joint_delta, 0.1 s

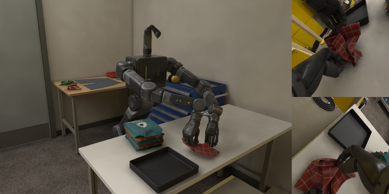R joints 75 6 -78 40 58 -93 119, 611 -118 884, -3 34 -94, 8 -94 -34, 0, tips 16 45 122, 21 59 126, 4 57 125, -13 52 122, -28 54 109. L joints 64 17 -79 55 90 -38 -33, 599 19 826, 5 -9 -99, -52 85 -10, 0, tips 16 -43 121, 21 -56 125, 4 -56 124, -12 -53 121, -28 -55 109. Torso joints 343. Base. Camera 1322 -999 1482, -77 57 -29, 60 80 2

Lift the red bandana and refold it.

Rt502513494i499486495m500495498r500500500 L514515498532489489531500t502490496i500508497m500502499r500500500l500500500 B500500500
